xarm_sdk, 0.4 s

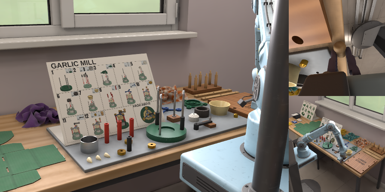R 388 -345 779, 0 7 -100, -100 -5 0, 19. Base. Camera -412 693 1252, 81 -50 -29, -52 -85 1
arm.set_servo_cartesian([387.8, -345.4, 778.6, -180.0, 4.3, -87.3])
arm.set_gripper_position(228)
base.move(0.0, 0.0, 0.0)

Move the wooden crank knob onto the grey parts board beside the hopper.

arm.set_servo_cartesian([401.8, -326.7, 805.5, -179.9, 4.2, -87.2])
arm.set_gripper_position(115)
base.move(0.0, 0.1, 0.0)
